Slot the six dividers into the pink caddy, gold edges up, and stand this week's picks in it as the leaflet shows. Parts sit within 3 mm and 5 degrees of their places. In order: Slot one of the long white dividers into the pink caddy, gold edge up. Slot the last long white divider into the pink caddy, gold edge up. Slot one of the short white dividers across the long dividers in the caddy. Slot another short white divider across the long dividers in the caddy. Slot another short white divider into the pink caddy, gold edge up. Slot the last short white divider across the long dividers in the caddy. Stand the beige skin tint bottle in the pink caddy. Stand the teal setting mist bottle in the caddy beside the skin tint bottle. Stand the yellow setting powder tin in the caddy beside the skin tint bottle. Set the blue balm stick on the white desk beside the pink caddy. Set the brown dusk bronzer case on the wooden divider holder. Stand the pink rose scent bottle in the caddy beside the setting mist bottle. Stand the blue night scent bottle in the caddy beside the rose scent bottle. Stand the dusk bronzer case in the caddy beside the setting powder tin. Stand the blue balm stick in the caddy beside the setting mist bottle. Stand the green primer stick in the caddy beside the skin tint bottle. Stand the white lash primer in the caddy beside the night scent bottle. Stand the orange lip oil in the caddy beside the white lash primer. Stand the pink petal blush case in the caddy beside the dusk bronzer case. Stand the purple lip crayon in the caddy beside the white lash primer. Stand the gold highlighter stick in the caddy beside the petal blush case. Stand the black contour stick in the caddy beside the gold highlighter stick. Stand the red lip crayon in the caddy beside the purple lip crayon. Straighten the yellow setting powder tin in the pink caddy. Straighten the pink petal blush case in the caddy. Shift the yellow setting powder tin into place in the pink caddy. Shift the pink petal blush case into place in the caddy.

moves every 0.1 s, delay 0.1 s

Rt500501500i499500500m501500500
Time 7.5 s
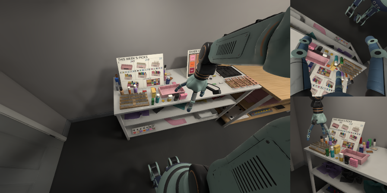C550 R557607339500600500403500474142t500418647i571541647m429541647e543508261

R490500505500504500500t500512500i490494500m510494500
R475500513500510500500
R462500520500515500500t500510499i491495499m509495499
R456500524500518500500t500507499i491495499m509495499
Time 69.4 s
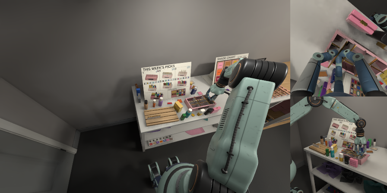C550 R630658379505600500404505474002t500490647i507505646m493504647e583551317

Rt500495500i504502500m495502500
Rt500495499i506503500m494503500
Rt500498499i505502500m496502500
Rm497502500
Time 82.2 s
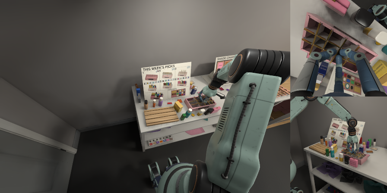C550 R613658375502600505403503477010t500484647i511506647m490507646e575542313

R500499500t500501500i503501500
R500492500m498501500
R500484500
R500482499i500500501m499500500
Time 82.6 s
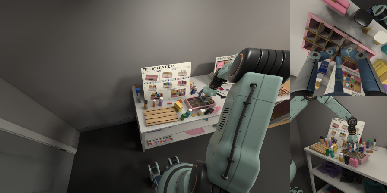C550 R613656375502600505403503477015t500485647i514508646m487508646e574541313

R500486499i499500500
R500492500i499500500
hold
hold
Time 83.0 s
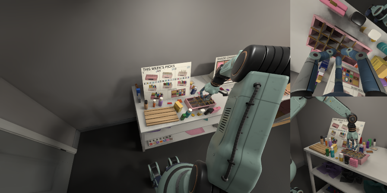C550 R613650375502600505403503477015t500485647i513508647m487508646e573538310

hold
hold
R489489499500495500500t500489500i510505500m490506500
R476479498499491500500
R461480497499488499500
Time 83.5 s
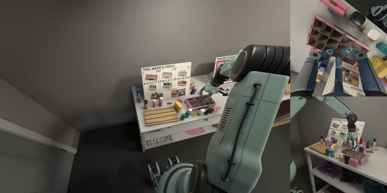C550 R613650374502600504403503476015t500484647i513508647m486508646e572537310

R451488497499487500500
R447495497499486500500
R447499496499486500500
R447500496499486500500
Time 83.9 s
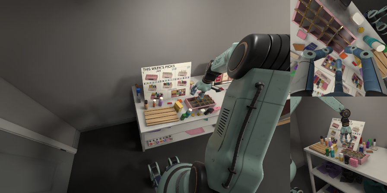C550 R592643373502600504410504456037t500474647i523513647m477513646e562530305

R446500496499486501500
R446500496499486501500
R447500496499486500500
R446500497499486500500
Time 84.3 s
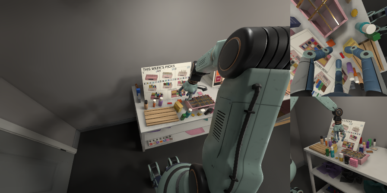C550 R569643371502600503422503438037t500474647i523513647m477514646e552526302

R447500497499487501500
R447500496499486501500
R447500496499486501500
R447500496499486501500
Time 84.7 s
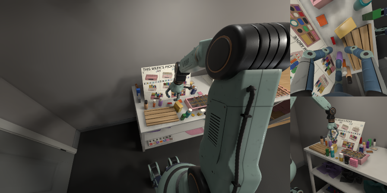C550 R545643370502600502436503423037t500474647i523513647m477514646e543524300

R447500497499486501500
R446500496499486501500
R446500496499487501500
R449500497499487501500
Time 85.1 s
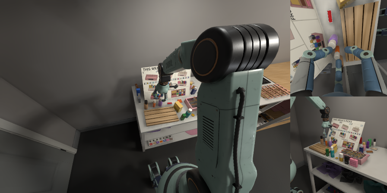C550 R521643368501600501454501411037t500474647i523513647m477514646e535525300

R451500497499487501500
R462500498500490501500
R473500498500493501500
R486500499
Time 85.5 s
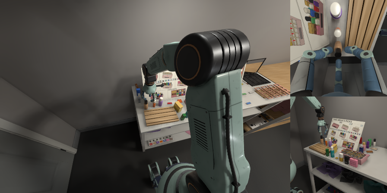C550 R501643366500600500471500404037t500474647i523513647m477514646e527528301

R494500500500499500500
hold
hold
hold
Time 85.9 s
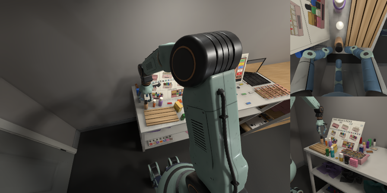C550 R497643366500600500474500403037t500474647i523513647m477514646e525528301

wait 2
R500511500
R500521500
R500521500
R500516500
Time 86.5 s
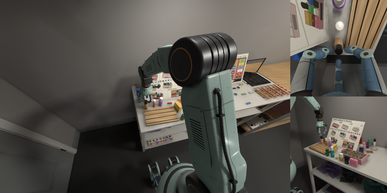C550 R497647366500600500474500403037t500474647i523513647m477514646e524530303

R500509500
hold
hold
hold
Rt500505500i495498500m503498500
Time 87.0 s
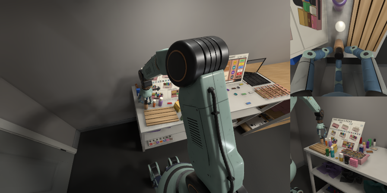C550 R497652366500600500474500403037t500474647i523513647m477514646e524532305

hold
Rt500505500i495498500m503498500
Rt500505500i495497500m504498500
Rt500505500i496497500
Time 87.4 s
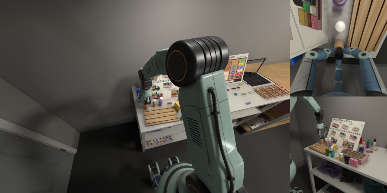C550 R497652366500600500474500403029t500479647i519511647m479512646e524532305

Rt500505500i495497500m504498500
Rt500501500i500499500
Rt500501499i498499499m500499500
Rt500505498i494496497m504498498
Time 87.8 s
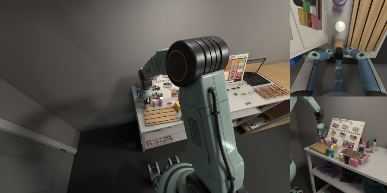C550 R497652366500600500474500403022t500482647i516510648m482510647e524532305

Rt500508496i490494495m507496496
R500491500500501500500t500507497
R501475500500503500500
R504461500500506500500
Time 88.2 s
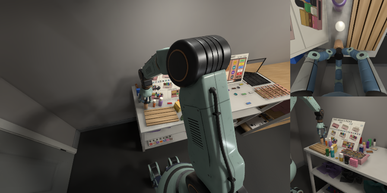C550 R497649366500600500473500404020t500483646i515509647m483510646e524531304

R508452500500509500500
R517453502500511500500t500507497i491494495m508495496
R528461504500512500500t500508497i489493495m509495496
R539473506500512500500t500509496i488493494m510494495
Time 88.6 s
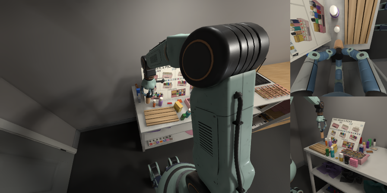C550 R503630367500600500460500408020t500483646i515509647m483510646e529524297

R547487507499512500500
R550497507499512500500
R551500507500512500500i489493494
R551500507500512499500
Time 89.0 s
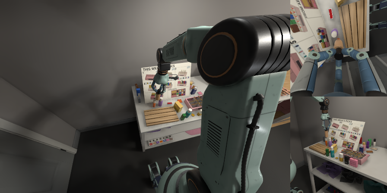C550 R523625370499600500444499417019t500484646i515509647m483510646e536521294

R550500507500512499500
R551500508500512499500
R551500508500512499500
R551500507500512500500
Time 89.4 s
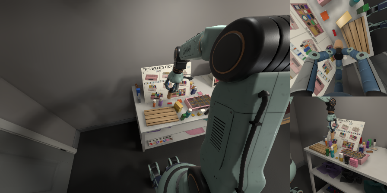C550 R545625373500600500429500429019t500484646i515509647m483510646e543521295

R551499507500511500500
R551500507500512499500
R551500508500512499500
R551499508500512499500
